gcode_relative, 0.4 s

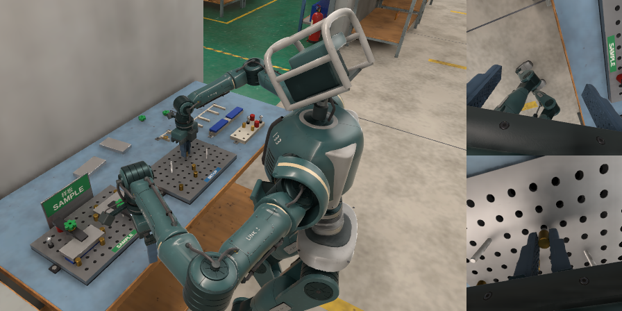R 511 -196 62, -1 0 -100, -22 -98 0, 15. L 373 349 195, 0 0 -100, 72 -70 0, 110. Base. Camera -1 888 941, 23 -77 -60, -95 -31 5

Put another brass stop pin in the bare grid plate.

T1 G91 G1 X-1.0 Y0.4 Z-5.1 A0.0 B0.0 C0.0 S0.0
